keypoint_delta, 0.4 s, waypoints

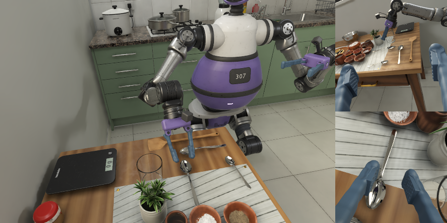R 24 464 456, 18 77 -61, -97 3 -25, 34. L 486 318 753, -91 7 -41, -40 5 91, 100. Camera 1321, -3 55 84, 100 6 0

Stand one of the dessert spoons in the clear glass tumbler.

R531525419474535545472532554 L500500500500500500500500500
